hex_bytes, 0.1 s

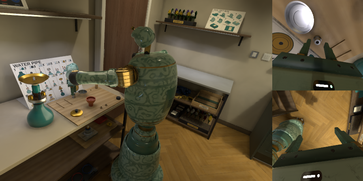R 327 542 1560, 0 100 0, 54 0 84, 110. L -440 657 1156, 0 100 0, 3 0 -100, 46. Base. Camera 716, 6 44 89, 99 -13 0

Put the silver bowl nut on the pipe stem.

8008008008008008000007FE7FE82080080080095C800800800
